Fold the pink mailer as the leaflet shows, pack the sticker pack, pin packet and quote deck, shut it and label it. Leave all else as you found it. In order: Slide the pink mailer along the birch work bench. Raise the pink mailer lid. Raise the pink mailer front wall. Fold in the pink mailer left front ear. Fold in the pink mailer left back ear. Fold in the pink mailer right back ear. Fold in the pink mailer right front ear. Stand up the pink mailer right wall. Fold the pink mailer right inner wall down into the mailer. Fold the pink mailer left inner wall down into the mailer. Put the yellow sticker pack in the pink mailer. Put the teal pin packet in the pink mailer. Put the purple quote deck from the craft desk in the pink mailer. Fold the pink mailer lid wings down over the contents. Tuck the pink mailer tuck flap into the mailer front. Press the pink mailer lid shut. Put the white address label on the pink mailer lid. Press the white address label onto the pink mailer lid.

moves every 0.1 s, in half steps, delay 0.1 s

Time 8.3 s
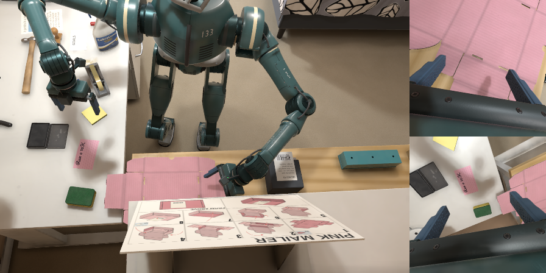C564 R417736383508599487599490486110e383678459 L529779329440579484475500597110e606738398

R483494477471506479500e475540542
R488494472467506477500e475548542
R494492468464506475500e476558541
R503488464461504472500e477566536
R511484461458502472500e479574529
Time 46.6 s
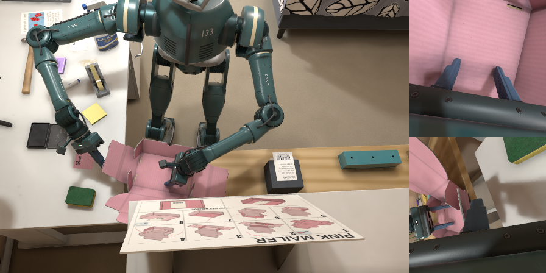C564 R434779350552565444427567511000e376729448 L490792349457590508516499599060e576738386

hold
hold
L510486495
R500502497 L514448499
L513408504
L519398506499502504540
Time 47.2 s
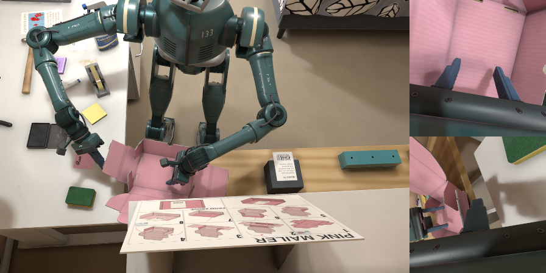C564 R434779350552565445427567511000e376729449 L492785348458590507515499599060e578736385

L521422503504502525540
L523448502508502548540
L528464499511502559537
L531472496511500562500
L529488492510500563500
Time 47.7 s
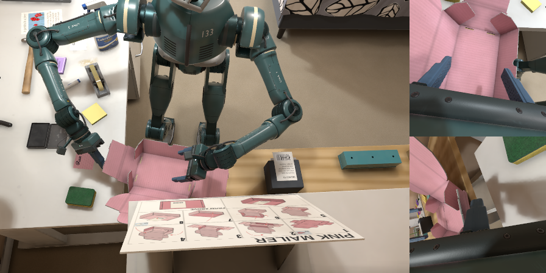C564 R434779350552565445427567511000e376729449 L499767348429569512516500599096e592737390

L528504490508500562500
L518526489506500552500
L508544491504500537500
L500546494502502521500
L499536499
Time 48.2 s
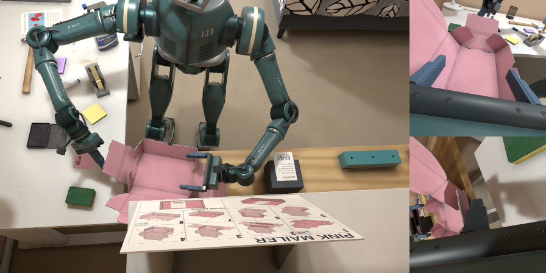C564 R433779350552565445427567511000e376729449 L505773346405529515516501599110e597755401

L499520501500500500500
L499508501
hold
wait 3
L500508500
L500514500500500500487
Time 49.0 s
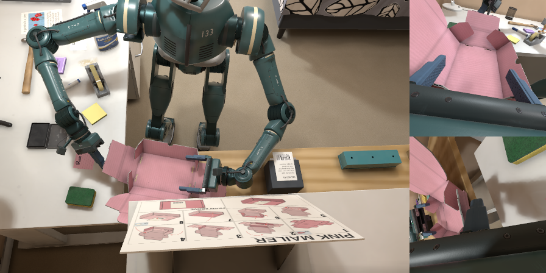C564 R434779350552565445427567511000e376729449 L504776346405528516516501599110e595757402

L497516500
L494516503499500499477
L493514505
L493514505500500500482
L493514505
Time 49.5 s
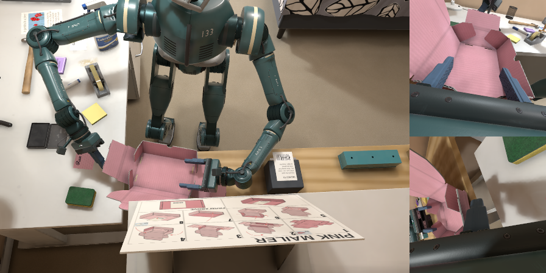C564 R434779350552565445427567511000e376729449 L504777346405528515516501599083e595758402

L493514505500500500484
L496514504500500500500
L497514503500500500484
L497514503
L494514503501500501485
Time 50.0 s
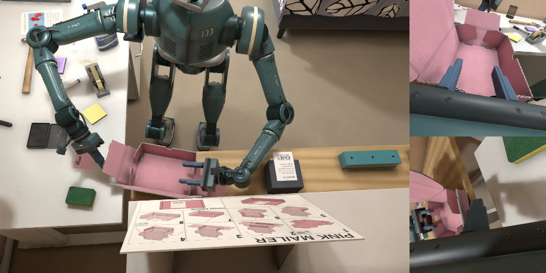C564 R434779350552565445427567511000e376729449 L503779347405528515516503599049e594758402

L494514503
L497514503503500500487
L497516503
L496514502503500500488
L494516503504500498500
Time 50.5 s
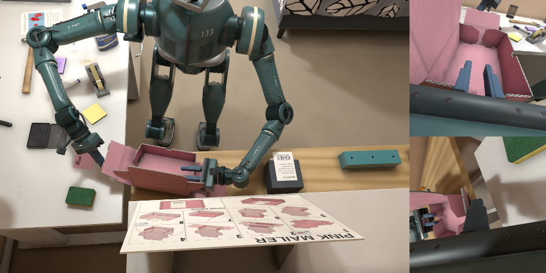C564 R434779350552565445427567511000e376729449 L502780347405527515516502599023e594759403

L496514502504500498500
L497514503
L499512501503500500500
hold
hold
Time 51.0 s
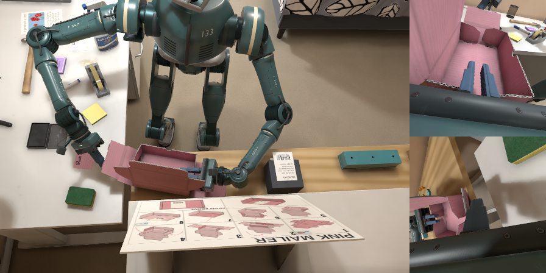C564 R434779350552565445427567511000e376729449 L501781348405528515516501599012e593760402

L492512503503500500504
R501498501500500500530 L485512502503500500509
R506484508501502499500 L482514502
R515470514500502497540 L486518501501500499503
R536468506496504496540 L489516500
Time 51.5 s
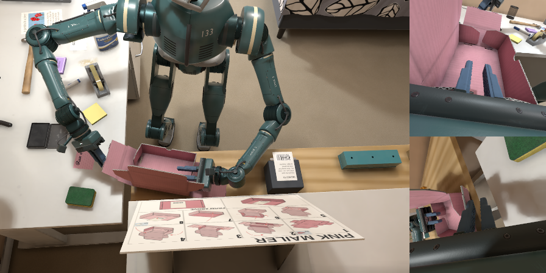C564 R434776352551565444427568512016e376729449 L498781348405528515516500599022e592760402

R554474495493508496540 L492516500
R563486490493508496500 L496516502
R565494489493506496500e513504466
R562502489494504497500e515508463
R556504489494504500500e517520467
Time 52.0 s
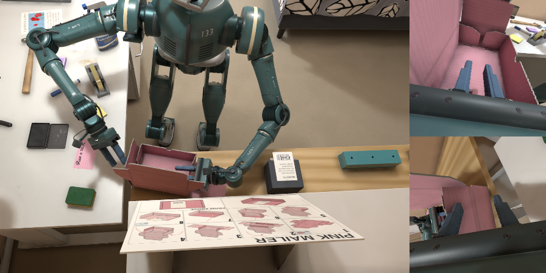C564 R449771350550560437430571512060e377728445 L497781348405528515516501599022e591760401

R546510491496504502500e519526471
R542516493497504503492e519522471
R539520493499502507500e520520469
R534524493502500513500
R520524494505498521500
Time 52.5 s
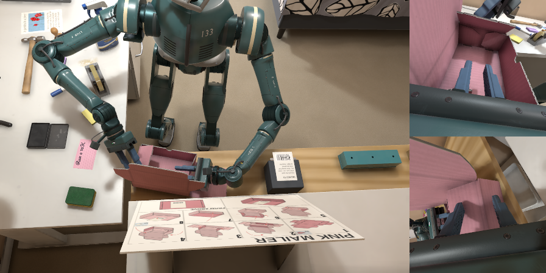C564 R461775348545560434428568512051e382734437 L497781348405528515516501599022e591760401

R511522494507498531500
R504518493506500538500
R501518493507500539490
R498520493509500538500
R495520493507500539500 L503510500
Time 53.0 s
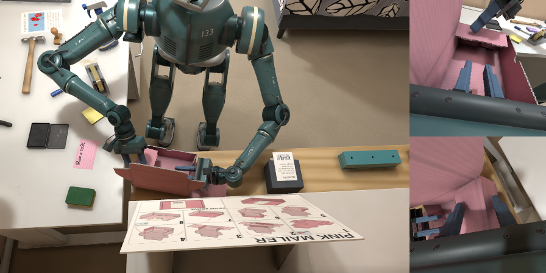C564 R464779347525574437411543515052e388735426 L497781348405528515516501599022e591760401

R491518495506500538500e532488459 L511490500503500503500
R491518495509500535500e531484461 L523468499
R491522495507500531485 L528450499
R490528496505500527500 L534446499504500501477
R491532498505500524500 L553456492514492491500
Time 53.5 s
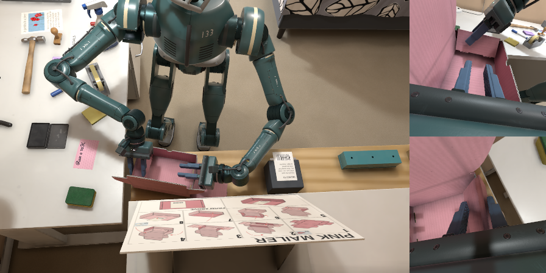C564 R463783345501581441402513516031e397732416 L502773348405527515516500599023e595758402

R489532498505502521492 L576468488526482481500
R487522499503500514500 L590476488532476475500
R490514502503500506490 L597480486534474472500
R487506502503502503489 L599488487536474470500
R490500502501500501492 L594496492536470473500
